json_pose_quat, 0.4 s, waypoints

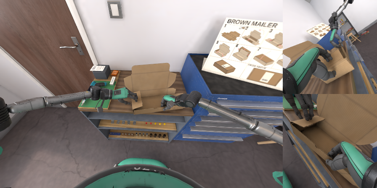R 449 -122 818, -11 18 -98, 90 43 -3, 0, tips 16 39 123, 21 52 125, 4 50 124, -12 46 120, -28 50 109. L 468 86 853, 16 -52 -84, -16 83 -54, 41, tips 15 -19 125, 24 -74 125, 6 -75 126, -10 -41 66, -21 -39 60. Base. Head 3 45. Camera 109 5 1350, 65 4 -76, 5 -100 0
{"right": {"position": [0.449, -0.122, 0.818], "rotation": [0.095, -0.533, -0.839, -0.045], "gripper": 0.000, "thumb": [0.016, 0.039, 0.123], "index": [0.021, 0.052, 0.125], "middle": [0.004, 0.050, 0.124], "ring": [-0.012, 0.046, 0.120], "little": [-0.028, 0.050, 0.109]}, "left": {"position": [0.468, 0.086, 0.853], "rotation": [0.054, -0.101, 0.954, -0.276], "gripper": 0.041, "thumb": [0.015, -0.019, 0.125], "index": [0.024, -0.074, 0.125], "middle": [0.006, -0.075, 0.126], "ring": [-0.010, -0.041, 0.066], "little": [-0.021, -0.039, 0.060]}, "base": [0.000, 0.000, 0.000], "head": [0.055, 0.791]}

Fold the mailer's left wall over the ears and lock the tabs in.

{"right": {"position": [0.449, -0.122, 0.811], "rotation": [0.096, -0.532, -0.840, -0.041], "thumb": [0.016, 0.069, 0.107], "index": [0.018, 0.025, 0.109], "middle": [0.004, 0.049, 0.123], "ring": [-0.012, 0.045, 0.119], "little": [-0.028, 0.051, 0.109]}, "left": {"position": [0.470, 0.082, 0.842], "rotation": [0.047, -0.105, 0.969, -0.218], "index": [0.024, -0.075, 0.125], "middle": [0.006, -0.074, 0.125]}}
